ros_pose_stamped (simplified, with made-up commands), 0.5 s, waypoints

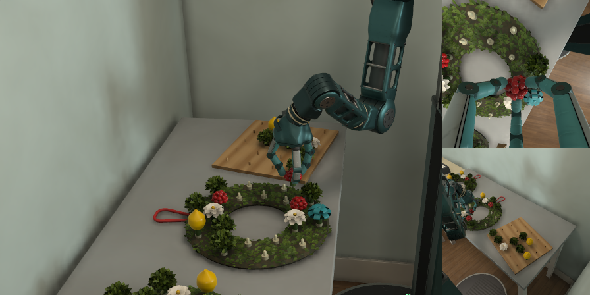R 329 190 977, 0 -1 -100, -94 34 -1, 36, tips 0 -26 151, 23 13 152, -23 13 152. Base. Camera 331 1445 1695, 12 -88 -45, -99 -10 -7
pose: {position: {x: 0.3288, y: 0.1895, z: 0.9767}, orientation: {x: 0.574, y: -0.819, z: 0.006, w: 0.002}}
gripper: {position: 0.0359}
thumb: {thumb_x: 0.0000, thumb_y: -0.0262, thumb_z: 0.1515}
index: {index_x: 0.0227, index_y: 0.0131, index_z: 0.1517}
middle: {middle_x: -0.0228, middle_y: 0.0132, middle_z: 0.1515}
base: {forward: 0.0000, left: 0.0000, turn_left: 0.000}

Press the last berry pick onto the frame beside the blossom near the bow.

pose: {position: {x: 0.3101, y: 0.3446, z: 0.9772}, orientation: {x: 0.627, y: -0.779, z: 0.000, w: -0.002}}
gripper: {position: 0.0210}
thumb: {thumb_x: 0.0000, thumb_y: -0.0028, thumb_z: 0.1402}
index: {index_x: -0.0072, index_y: -0.0042, index_z: 0.1328}
middle: {middle_x: 0.0071, middle_y: -0.0042, middle_z: 0.1326}
base: {forward: -0.0001, left: 0.0000, turn_left: 0.000}
